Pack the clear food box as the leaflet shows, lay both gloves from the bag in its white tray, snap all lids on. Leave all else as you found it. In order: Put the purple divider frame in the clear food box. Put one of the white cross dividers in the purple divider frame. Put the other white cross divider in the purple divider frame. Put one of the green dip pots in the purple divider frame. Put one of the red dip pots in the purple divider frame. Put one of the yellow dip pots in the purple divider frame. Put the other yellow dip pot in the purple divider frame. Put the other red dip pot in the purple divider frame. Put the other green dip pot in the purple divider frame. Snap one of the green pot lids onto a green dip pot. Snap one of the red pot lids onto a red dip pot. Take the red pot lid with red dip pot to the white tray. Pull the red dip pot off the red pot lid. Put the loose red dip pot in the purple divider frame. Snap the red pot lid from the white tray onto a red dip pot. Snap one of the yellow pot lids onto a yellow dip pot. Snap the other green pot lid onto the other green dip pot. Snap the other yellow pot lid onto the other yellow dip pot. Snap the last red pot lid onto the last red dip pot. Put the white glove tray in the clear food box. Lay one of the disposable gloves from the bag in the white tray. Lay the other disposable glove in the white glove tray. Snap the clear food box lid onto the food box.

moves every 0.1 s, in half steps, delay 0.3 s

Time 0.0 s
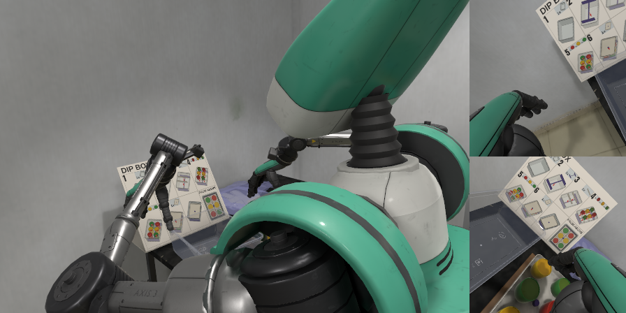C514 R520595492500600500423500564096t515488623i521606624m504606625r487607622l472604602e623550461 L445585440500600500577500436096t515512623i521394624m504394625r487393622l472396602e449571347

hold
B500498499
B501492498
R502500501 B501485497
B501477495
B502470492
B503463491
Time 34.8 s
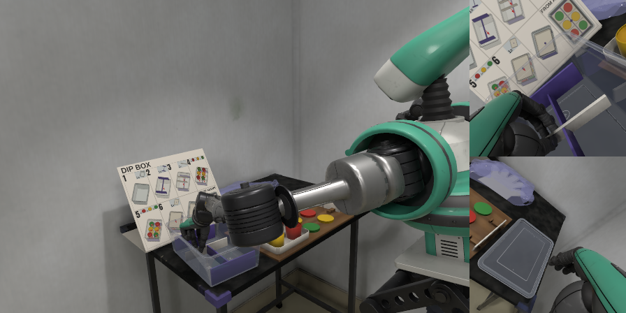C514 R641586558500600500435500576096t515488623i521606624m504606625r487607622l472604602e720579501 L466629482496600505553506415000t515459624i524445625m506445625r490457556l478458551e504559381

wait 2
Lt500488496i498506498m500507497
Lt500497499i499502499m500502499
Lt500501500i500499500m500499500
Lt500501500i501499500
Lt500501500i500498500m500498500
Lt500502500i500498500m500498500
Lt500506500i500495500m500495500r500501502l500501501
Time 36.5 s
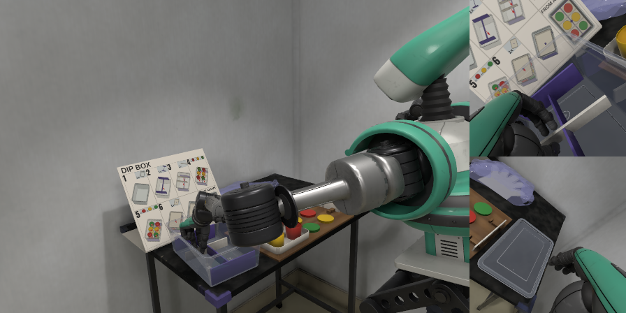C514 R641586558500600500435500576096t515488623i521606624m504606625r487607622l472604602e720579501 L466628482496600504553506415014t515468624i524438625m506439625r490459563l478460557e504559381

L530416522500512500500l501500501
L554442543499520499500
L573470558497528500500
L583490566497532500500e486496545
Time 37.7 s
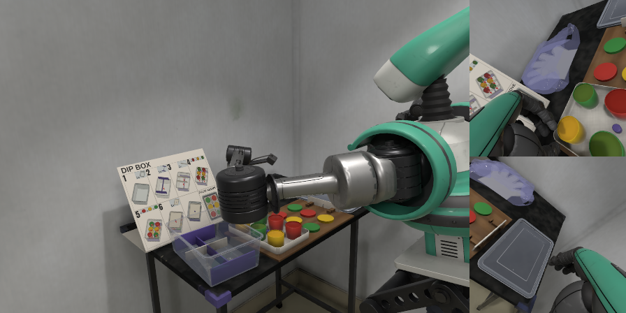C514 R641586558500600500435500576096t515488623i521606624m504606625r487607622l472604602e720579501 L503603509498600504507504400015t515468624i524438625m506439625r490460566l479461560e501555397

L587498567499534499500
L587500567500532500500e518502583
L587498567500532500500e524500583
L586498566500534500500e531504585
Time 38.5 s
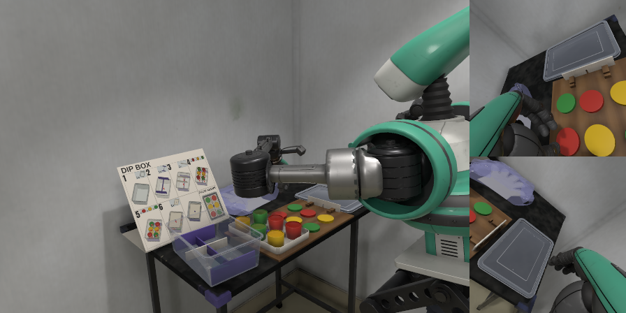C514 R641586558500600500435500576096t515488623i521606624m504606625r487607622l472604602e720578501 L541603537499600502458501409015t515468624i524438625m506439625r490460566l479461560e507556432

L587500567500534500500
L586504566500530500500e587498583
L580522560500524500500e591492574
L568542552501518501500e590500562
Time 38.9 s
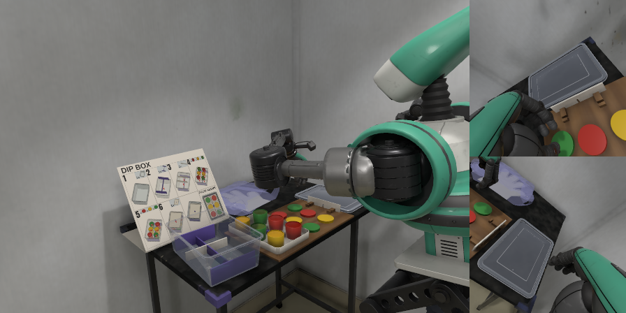C514 R641586558500600500435500576096t515488623i521606624m504606625r487607622l472604602e720578501 L560603552500600501436501423015t515468624i524438625m506439625r490460566l479461560e519558451

L547552538501510501500
L528550523
L511530512
hold
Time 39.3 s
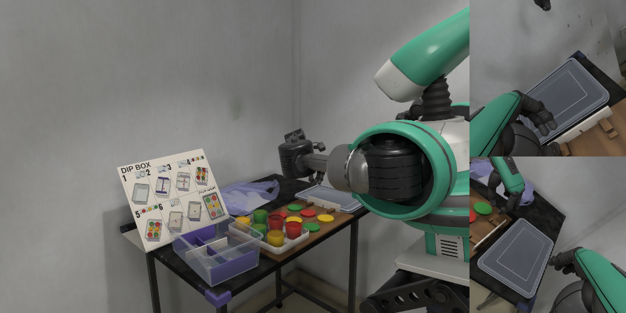C514 R642586558500600500435500576096t515488623i521606624m504606625r487607622l472604602e720579501 L577610563500600500424500435015t515468624i524438625m506439625r490460566l479461560e540558467

hold
hold
hold
hold
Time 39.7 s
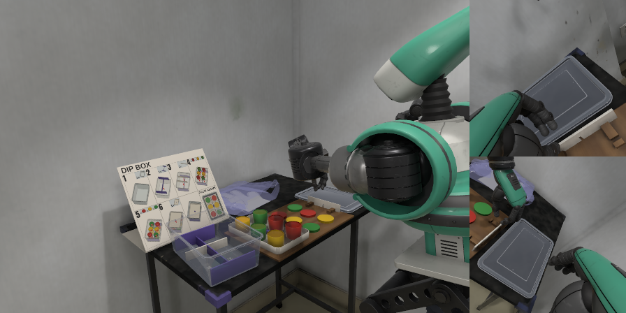C514 R641586558500600500435500576096t515488623i521606624m504606625r487607622l472604602e720579501 L579615566500600500424500435015t515468624i524438625m506439625r490460566l479461560e547561470

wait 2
L500524500
L501548501
L503552500
L501542501
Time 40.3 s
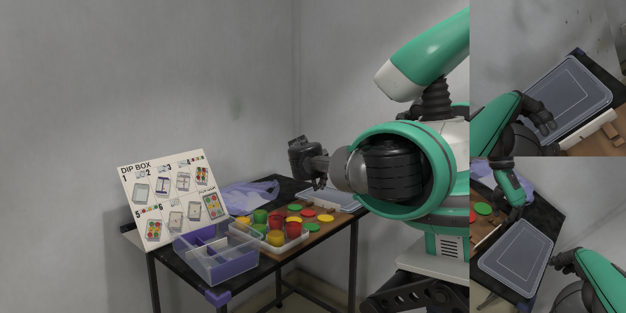C514 R641586558500600500435500576096t515488623i521606624m504606625r487607622l472604602e720579501 L579615566500600500424500435015t515468624i524438625m506439625r490460566l479461560e547561470

L500524500
hold
hold
Lt500498500i499502500m500503500
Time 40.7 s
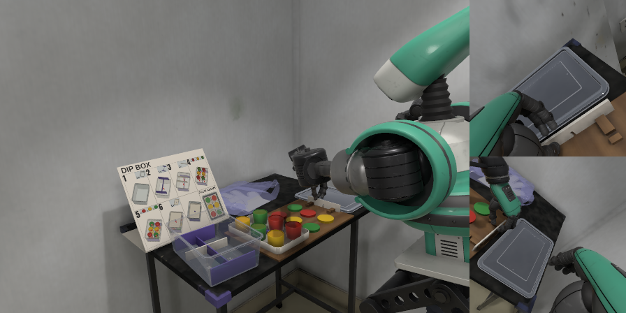C514 R641586558500600500435500576096t515488623i521606624m504606625r487607622l472604602e720579501 L579626566500600500424500435015t515468624i524438625m506439625r490460566l479461560e551566470

L500500500t500495500i499504500m500505500
Lm500505500
Lt500496500i500504500m500506500
Lt500496500i500504500m500506500
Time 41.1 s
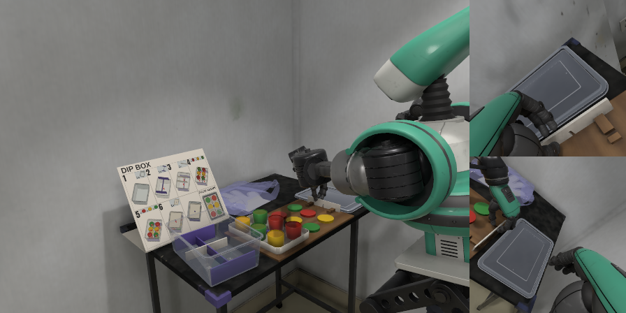C514 R641586558500600500435500576096t515488623i521606624m504606625r487607622l472604602e720579501 L579626566500600500424500435012t515467624i524439625m506440626r490460566l479461560e551566470

Lt500496500i500504500m500505500
Lt500501500i500504500m500501499
Li500504500
Lt501494498i500501499m500504498
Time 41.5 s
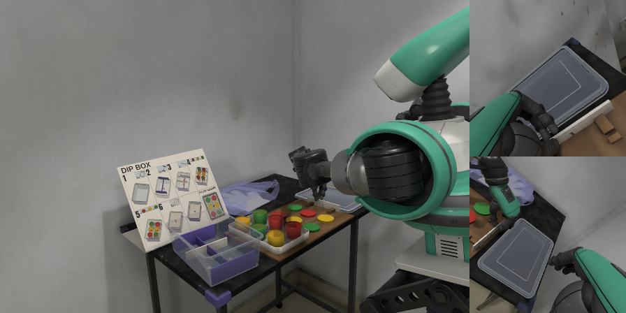C514 R641586558500600500435500576096t515488623i521606624m504606625r487607622l472604602e720579501 L579626566500600500424500435002t515462625i523444625m506446626r490460566l479461560e551566470

Lt501485495i499503498m499508497r500500498l500500498
Lt502478492i498506497m499510495r500500497
Lt502479492i498508497m499511495r500500497l501500497
L500498500t502483493i499507497r500500497
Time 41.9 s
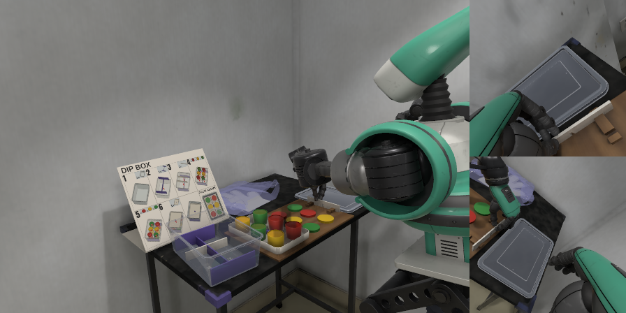C514 R641586558500600500435500576096t515488623i521606624m504606625r487607622l472604602e720579501 L579626566500600500424500435000t515462624i524447625m507447625r490460566l479461560e551566470

L499486499t501492497i500503499m499506497r500500497l501500498
L499466499t501497499i499500500m499504498r500500497l500500498
L496440496i499500500r500499498l500499499
L489424488500496500500t500495498i499501499l500499499e454460488
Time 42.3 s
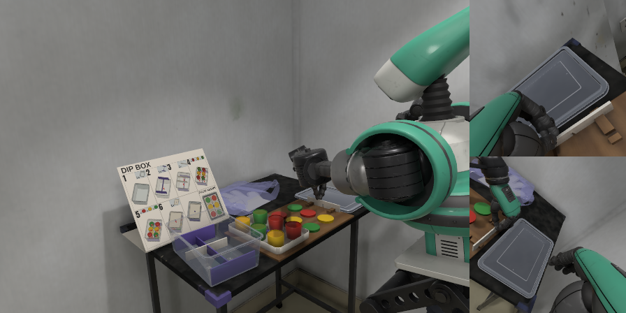C514 R641586558500600500435500576096t515488623i521606624m504606625r487607622l472604602e720579501 L579625566500600500424500435000t515456623i523449624m507449625r490460562l479461556e551566470

L466434468500486500500t501493498i500503499m499504498
L444454446500474500500m499505498
L432468430500468500500t501491497i500504499m499505497
L428474425499468499500t501490496i499504498m500506497r499499499l500500499
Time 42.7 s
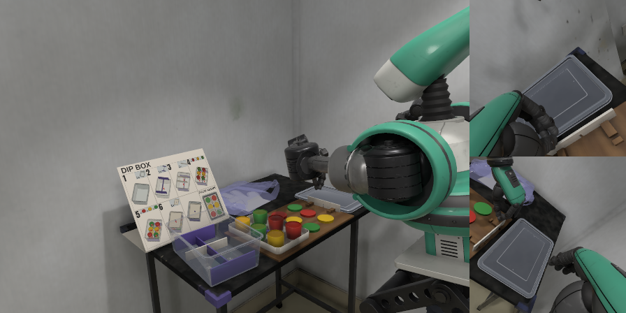C514 R642586558500600500435500576096t515488623i521606624m504606625r487607622l472604602e720579501 L578612564500600500426500433000t515457623i523447624m507450625r490459560l479460554e545561469

L426476424499468499500t500497499i499501500m500503499r499499497l500500498e418472415
L426478424499468499500t499500500i500499500m500502499r500499498l500499498e430468413
L425482425499468499500t500499500r500500501l500499500
L422490425499468499500t500499500i500501500l500500501
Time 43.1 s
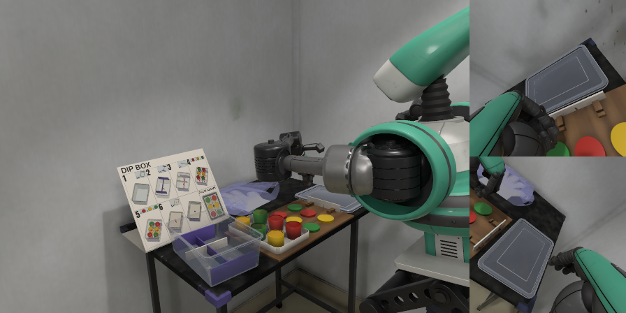C514 R641586558500600500435500576096t515488623i521606624m504606625r487607622l472604602e720579501 L562605550499600501443500418000t516456623i523448624m506450625r490459559l479460554e522555454

L422496425499468499500m500502499l500501502
L424498424497468500500r500500501e467488412
L424500423499470501500t500498499l501500501e474488411
L424500423499470501500r500500501e481492413
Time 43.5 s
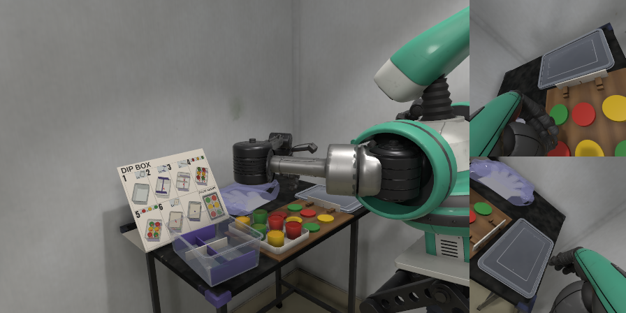C514 R641586558500600500435500576096t515488623i521606624m504606625r487607622l472604602e720579501 L546602534500600501464501407000t516458624i524447625m506450625r490458559l478459553e508550435

L422500425499470499500e487496410
L424502423499470499500
L425500425499468501500
L425500425499468501500
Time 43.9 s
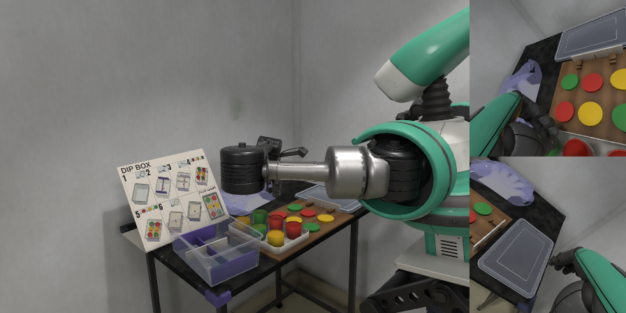C514 R641586558500600500435500576096t515488623i521606624m504606625r487607622l472604602e720579501 L529602518499600501486501401000t516458624i523447625m507450625r490458560l479459555e501548415

L425498425499470499500
L425500425499470499500
L425500425499470501500
L424500423499470501500e521496433
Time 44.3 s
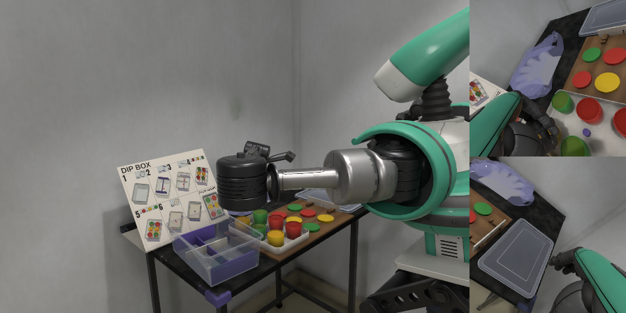C514 R641586558500600500435500576096t515488623i521606624m504606625r487607622l472604602e720579501 L512602502500600501510501400000t516458624i523447625m507450625r490458560l479459555e501549396

L425500425500470500500
L425500425500468500500
L426500426497470500500
L429500429497472500500
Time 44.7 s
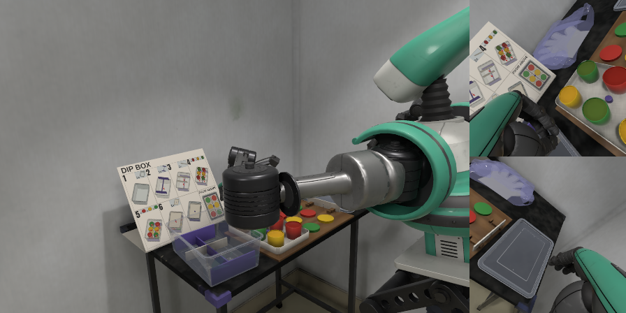C514 R641586558500600500435500576096t515488623i521606624m504606625r487607622l472604602e720579501 L496602486500600501532501405000t516458624i523447625m507450625r490458560l479459555e504549379

L445500445500478500500
L462498464500484500500
L481498482499492501500
hold
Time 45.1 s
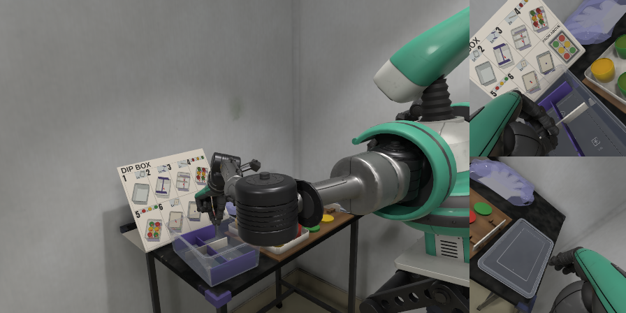C514 R641586558500600500435500576096t515488623i521606624m504606625r487607622l472604602e720579501 L480602470500600500552500414000t516458624i523447625m507450625r490458560l479459555e509550367

hold
hold
hold
L517500517500508500500m500501499
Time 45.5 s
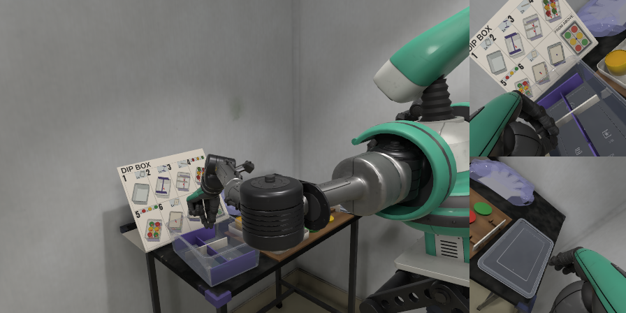C514 R641586558500600500435500576096t515488623i521606624m504606625r487607622l472604602e720579501 L476602467500600500556500417000t516458624i523447625m507450625r490458560l479459555e511550364

L535500536500516500500t499503500i500497500m500496500r500500502l500500502
L555500555500524500500t499508501i500493500m500491500r500500503l501502503
L567500569500528500500t499510501i501492500m500489500r500499503l500502503
L574500574500532500500i500494500r500500502l500501503e474492552
L574500574500532500500r500500502e476490554
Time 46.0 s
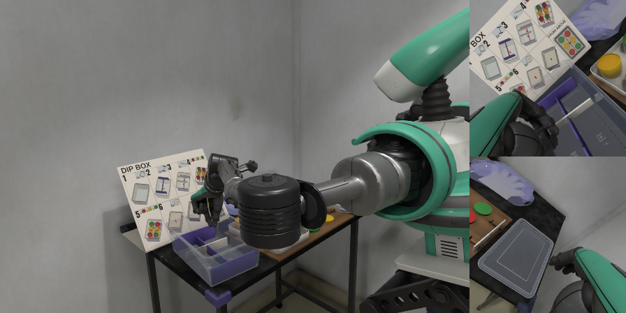C514 R641586558500600500435500576096t515488623i521606624m504606625r487607622l472604602e720579501 L480602471499600500551500414000t516458623i523447625m507449625r490458561l479460555e510550367

L574500574501532499500r500501501e477492564
L575502572501532499500r500501501
L574500574500532500500
L574498574500532500500r500501501
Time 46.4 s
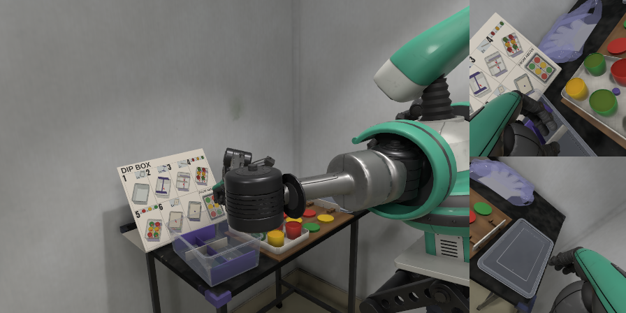C514 R641586558500600500435500576096t515488623i521606624m504606625r487607622l472604602e720578501 L495602486499600500531500405014t515467624i524439625m507438625r490458564l479461559e505549378

L574500574501532499500
L574500574501532499500e494496580
L574502574500532500500e499496586
L574500574501532501500e505500587
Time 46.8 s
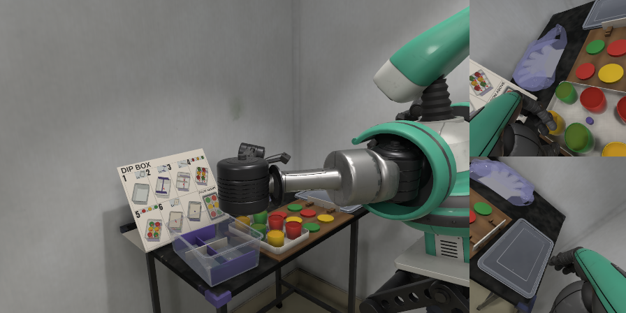C514 R641586558500600500435500576096t515488623i521606624m504606625r487607622l472604602e720579501 L512603501500600499507499400015t515468624i523438625m507438625r490459566l479461559e501549394

L574500574503532500500e512504591
L574500574501532499500e518506589
L574500574501532499500e525508591
L574500574501532499500e530510588
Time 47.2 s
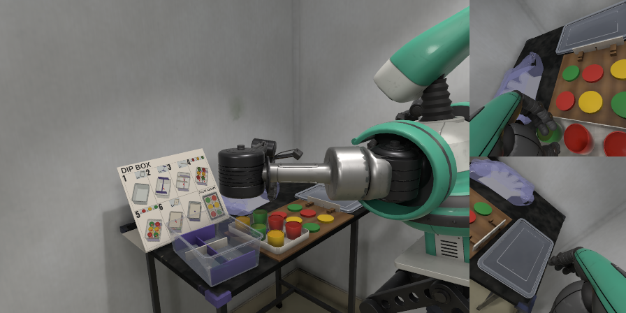C514 R641586558500600500435500576096t515488623i521606624m504606625r487607622l472604602e720579501 L528603517499600499482499402015t515468624i523438625m507438625r490460566l479461559e501548413

L574500574501532501500e539514591
L574500574501532501500e546514588
L574498574501532499500e556514590
L574500574501532499500e566516589
